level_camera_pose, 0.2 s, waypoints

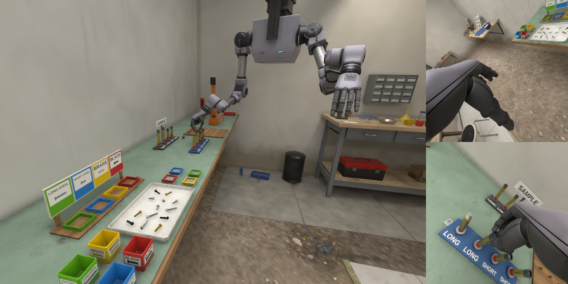R -97 346 1325, 1 100 -1, -100 1 4, 11, tips 15 35 124, 22 62 125, 5 59 124, -12 43 56, -28 40 50. L 459 111 740, 0 100 0, 53 0 85, 96, tips 15 12 123, 26 -105 124, 5 -106 125, -16 -106 122, -40 -102 103. Base. Camera 464, 1 31 95, 100 -2 0
R476586581501600499400501504011t500500500i500500500m500500500r500500500l500500500 L615528435500600500553500585096t500500500i500500500m500500500r500500500l500500500 B500500500

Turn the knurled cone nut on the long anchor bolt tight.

R476586581501600500415500552000t502516494i499490497m500493497l500499501
